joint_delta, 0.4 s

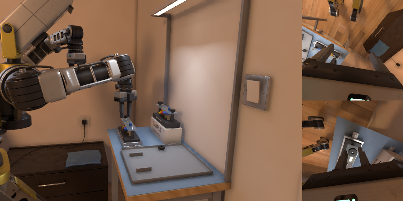R joints 102 -2 -106 61 -71 82 -43, 501 46 891, 0 0 -100, 97 22 0, 33. L joints 129 44 -90 121 -51 98 -100, 292 137 1064, 0 0 -100, 0 100 0, 110. Torso joints 322. Base. Camera -40 -886 1168, 59 79 -18, 80 -59 3

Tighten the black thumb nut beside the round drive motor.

R477505540499459524009500 B500500500
